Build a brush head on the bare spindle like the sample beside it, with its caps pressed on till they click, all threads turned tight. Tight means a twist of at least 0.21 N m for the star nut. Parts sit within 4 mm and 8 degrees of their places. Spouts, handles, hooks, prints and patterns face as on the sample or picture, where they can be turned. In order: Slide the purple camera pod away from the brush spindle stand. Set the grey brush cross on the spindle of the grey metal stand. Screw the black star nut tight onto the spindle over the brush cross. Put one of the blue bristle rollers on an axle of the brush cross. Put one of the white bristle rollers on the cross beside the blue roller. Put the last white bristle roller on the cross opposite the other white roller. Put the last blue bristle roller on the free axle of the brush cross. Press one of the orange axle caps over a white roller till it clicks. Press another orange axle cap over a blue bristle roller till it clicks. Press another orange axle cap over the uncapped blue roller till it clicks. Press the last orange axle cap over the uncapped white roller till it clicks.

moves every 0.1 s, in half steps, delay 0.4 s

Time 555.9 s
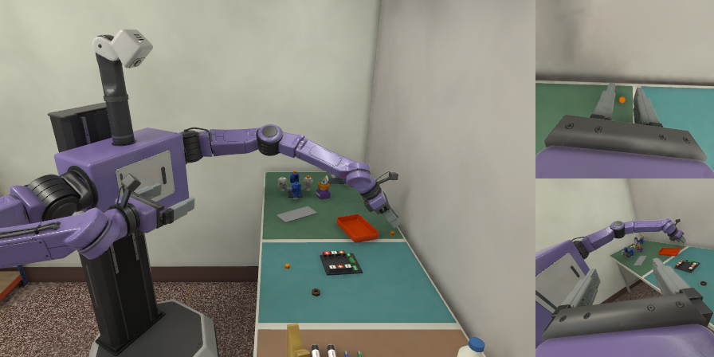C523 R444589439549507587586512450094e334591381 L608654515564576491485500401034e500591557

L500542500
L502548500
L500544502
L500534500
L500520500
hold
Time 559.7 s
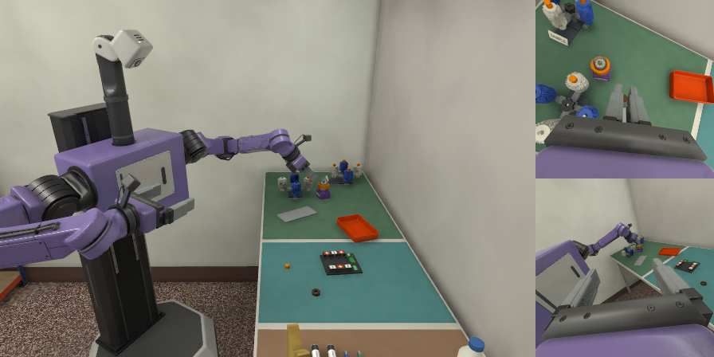C523 R444589439549507587586512450094e334591381 L541636574563576517528499404012e449617618

L485522513
hold
hold
hold
hold
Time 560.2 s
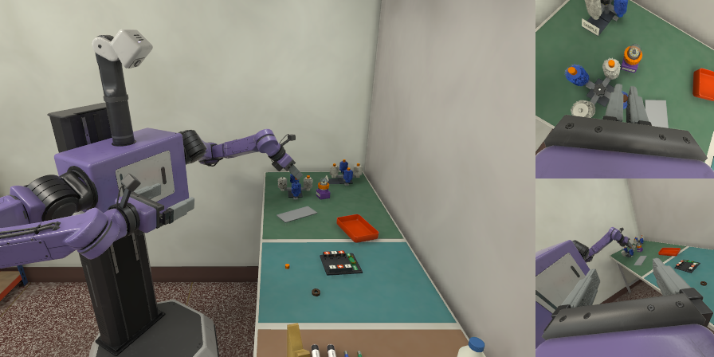C523 R444589439549507587586512450094e334591381 L529639585560576523537500407012e432624619

hold
L502504500
L502510500
L502514500
L502514500
L500514500
L500514500
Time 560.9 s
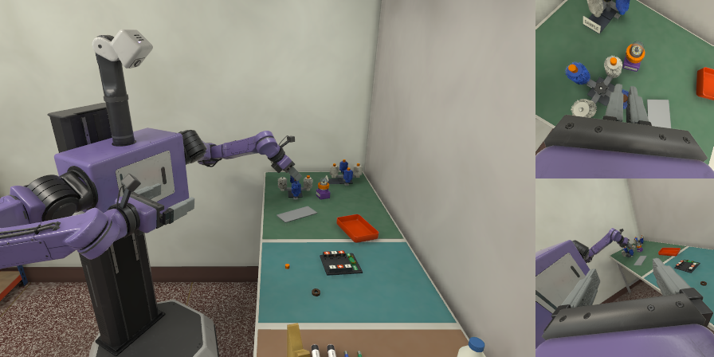C523 R444589439549507587586512450094e334591381 L528640585560576524537500407012e430625619

L500518500
L500520500
L500520500
L500524500
L500530500
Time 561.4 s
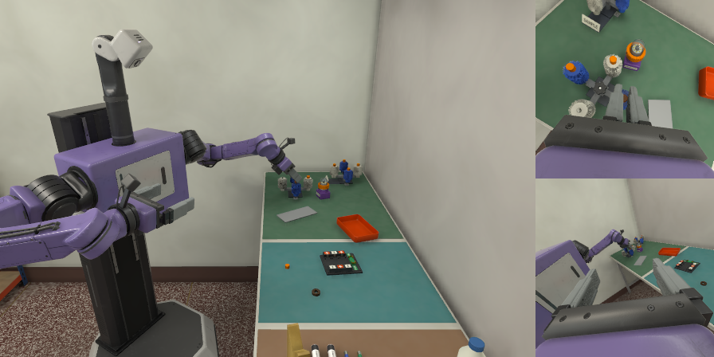C523 R444589439549507587586512450094e334591381 L528643585560576524537500407012e430625618

L500534500
L500538502
L500544502
L504506502500500502500
hold
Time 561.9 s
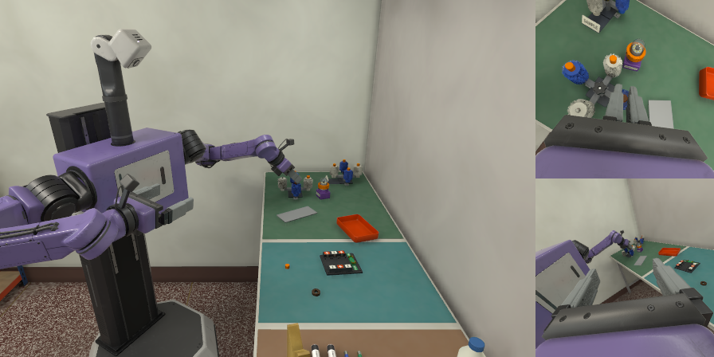C523 R443589438549507587586512450094e334591381 L528643585562574525537500407012e429626618

L506504501
hold
hold
hold
L504498502
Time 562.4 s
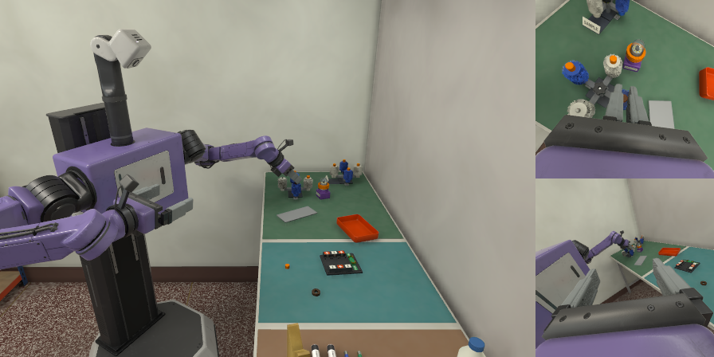C523 R443589438549507587586512450094e334591381 L528643585563574525537501407012e428626618

L504494502500500498500
hold
hold
hold
L504496502502500496513
L504500502
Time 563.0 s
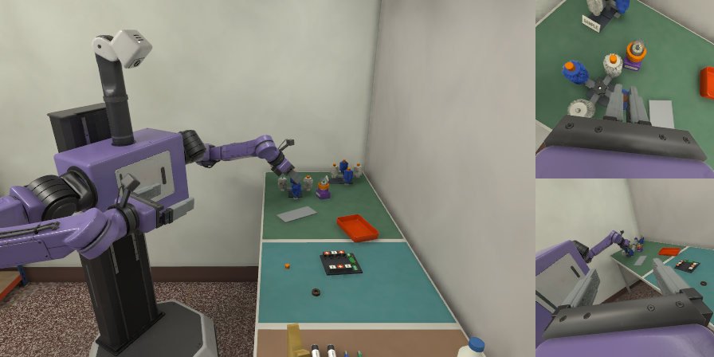C523 R444589439549507587586512450094e334591381 L528643585562575525537501407012e429626618

L502502500500500498500
hold
L500502500
hold
hold
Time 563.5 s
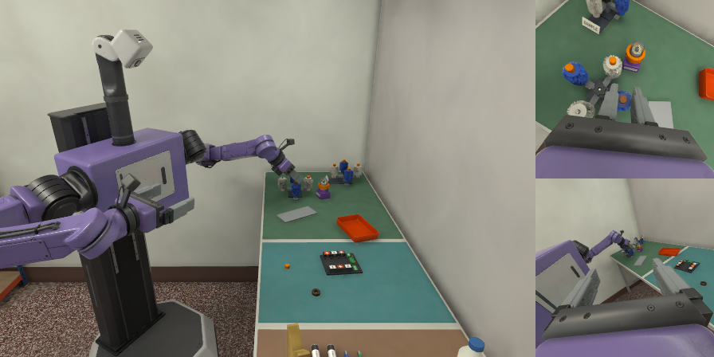C523 R444589439549507587586512450094e334591381 L529643585562574525537500407025e429626618

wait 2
L500484498
L501468492500502500500
L503456462500512502500
L505458425500522502500
L506470385500532504500
L508486359498538504500
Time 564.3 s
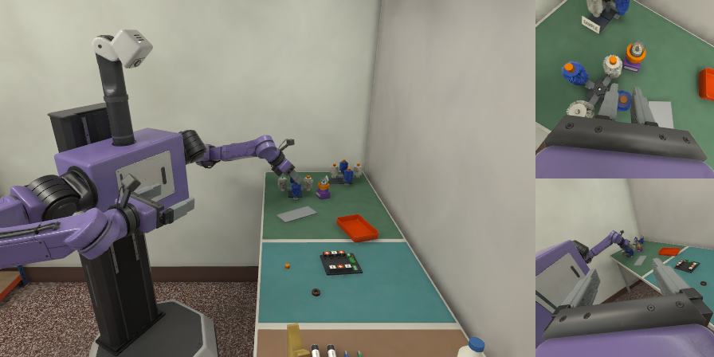C523 R444589439549507587586512450094e334591381 L529643585563574525537500407025e429626618

L508498345499544506500
L506508341499546506508
L504512339499546506500
L500516337501546506500
L496516336501548506500
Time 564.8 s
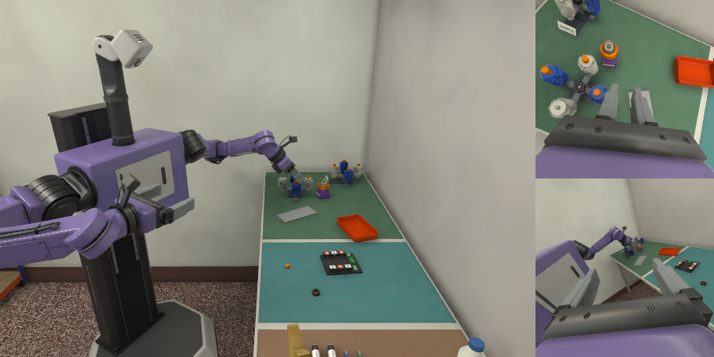C523 R444589439549507587586512450094e334591381 L530637569564575515522500402025e438621619

L492516336501548506500
L484518339499548506500
L480518341499546506500
L472518342501546506500
L468518342501548506500
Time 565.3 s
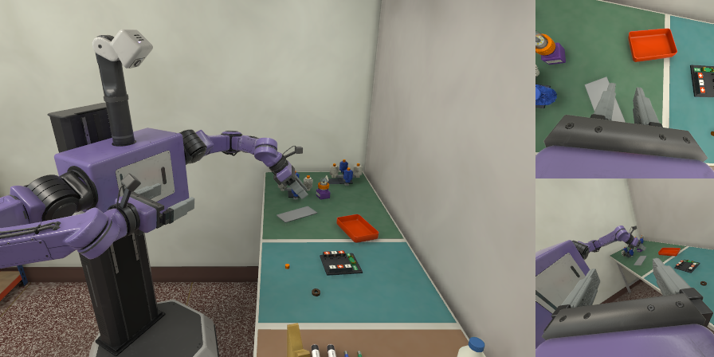C523 R444589439549507587586512450094e334591381 L531639539563578496493501400033e458610616

L460518341501548506500
L454520341501548506500
L450520342501548506500
L448524344501548506500
L451528352501544506500
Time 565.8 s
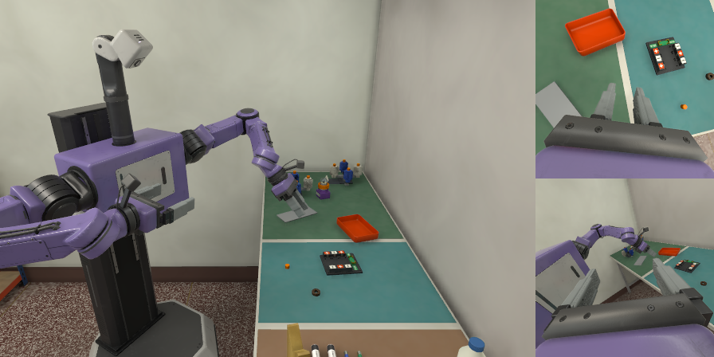C523 R444589439549507587586512450094e334591381 L527642510557580480464502407033e477585604

L454534364501540506500
L462540389500534504500
L471546416498526504500
L481544449498516502500
L490538473
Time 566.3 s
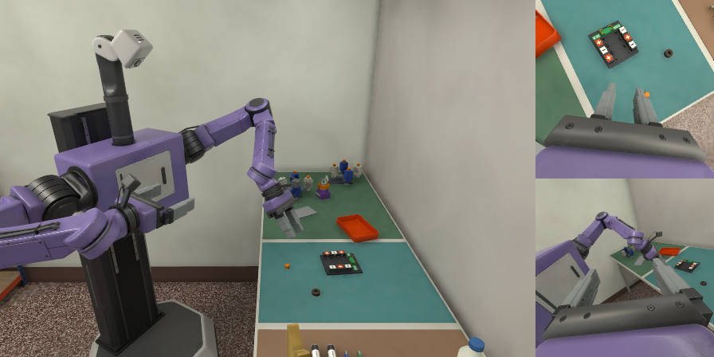C523 R444589439549507587586512450094e334591381 L518646482546582466439502421033e490571581

hold
L498512496
hold
hold
hold
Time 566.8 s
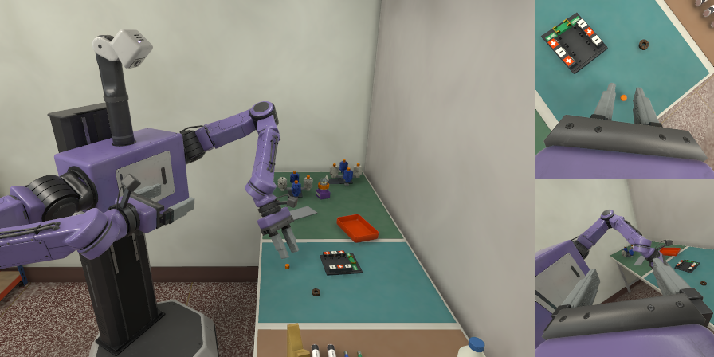C523 R444589439549507587586512450094e334591381 L514654469540583461429501430033e495572567

L500514500
L500526500
L500540500
L502546500
L500542500
L500532500
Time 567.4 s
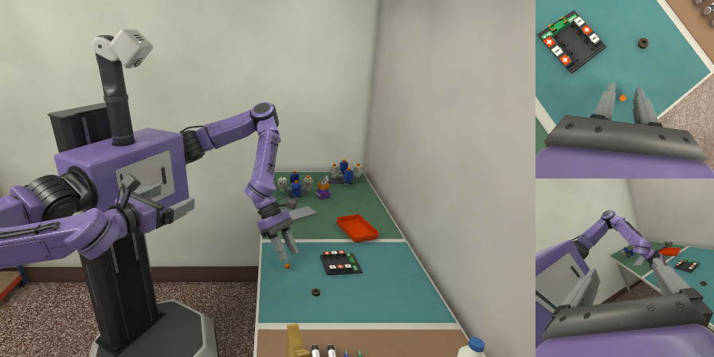C523 R444589439549507587586512450094e334591381 L514655468539583460428500430033e495573566

hold
hold
L500504500
hold
L500502500500502500467
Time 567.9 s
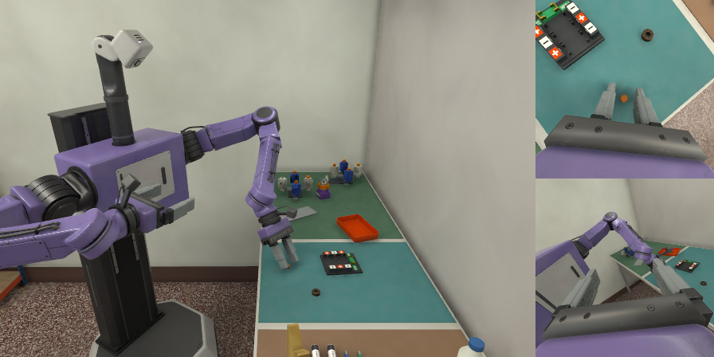C523 R444589439549507587586512450094e334591381 L514662468539583460428500430033e496576564

L500500500
hold
L500500500500500500500
hold
hold
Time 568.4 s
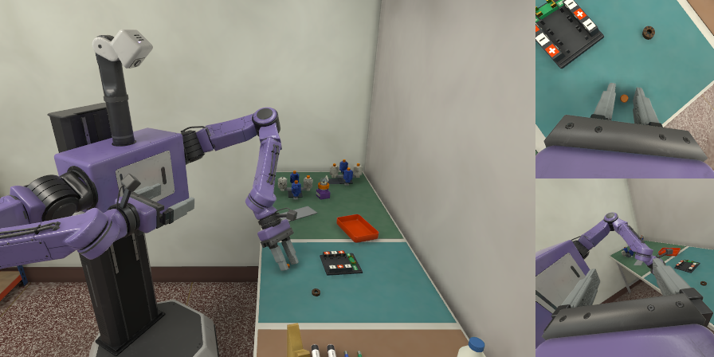C523 R444589439549507587586512450094e334591381 L514664468539583460428500430033e497577563

hold
L500482500
L500460504
L508430523500494500500
L516412547500486500500
L531412584500476500500
L542422613500466500500
L552442638500460500500
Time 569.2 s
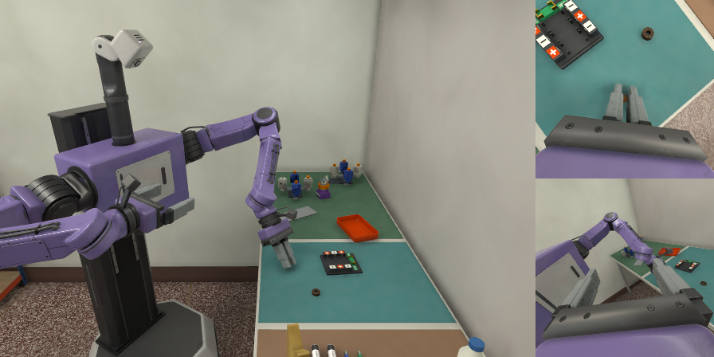C523 R444589439549507587586512450094e334591381 L514662468539583460428500431012e496576564

L556458652500456500500
L556470658500454500500
L554478662502452500500
L549482664502452500500
L543484667502450500500
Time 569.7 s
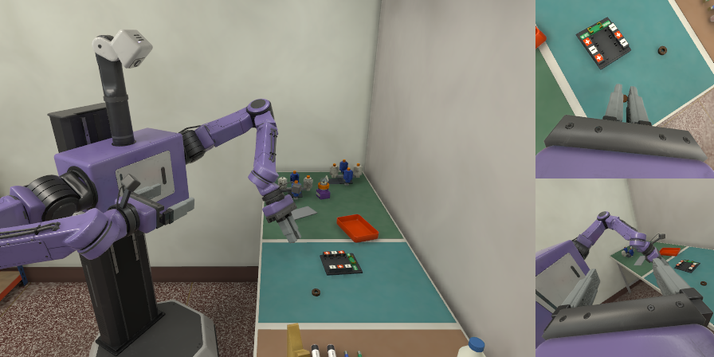C523 R444589439549507587586512450094e334591381 L519647483545583466439500421012e490572580

L531484668500450502500
L521484667500450502500e405662581
L507484668500450502500e397660561
L497486671502450502500e393642544
L485486674502448502500e387618534
